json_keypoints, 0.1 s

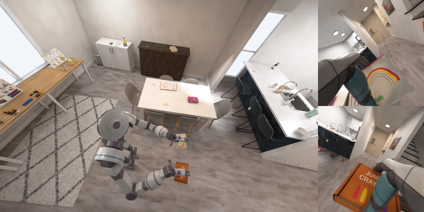R 737 -175 284, 32 13 -94, 95 -9 31, 119, tips 22 -20 148, 30 136 149, 6 135 153. L 738 171 281, 31 14 -94, -94 -8 -32, 119, tips 22 27 145, 30 -137 149, 6 -137 152. Base. Camera 383 -352 1660, -1 61 -79, 99 12 8
{"right": {"points": [698.7, -190.5, 396.3, 671.5, -168.8, 262.1, 803.0, -181.9, 305.3], "thumb": [21.6, -20.3, 148.0], "index": [30.5, 136.3, 149.3], "middle": [6.4, 135.2, 153.1]}, "left": {"points": [700.8, 154.6, 394.1, 672.7, 165.6, 258.7, 803.6, 177.3, 303.9], "thumb": [22.1, 27.2, 144.6], "index": [30.5, -137.5, 149.0], "middle": [6.4, -137.4, 152.3]}, "base": [0.0, 0.0, 0.000]}

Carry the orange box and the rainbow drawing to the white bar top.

{"right": {"points": [696.2, -190.4, 398.2, 669.5, -168.8, 263.9, 800.7, -181.9, 307.5], "thumb": [19.9, -10.1, 150.0], "index": [30.7, 123.8, 153.2], "middle": [6.2, 122.9, 155.3]}, "left": {"points": [698.3, 154.6, 396.0, 670.6, 165.7, 260.6, 801.4, 177.3, 306.1], "thumb": [21.1, 17.2, 146.6], "index": [30.3, -122.6, 153.4], "middle": [6.4, -124.4, 154.3]}, "base": [4.7, -0.7, 0.001]}
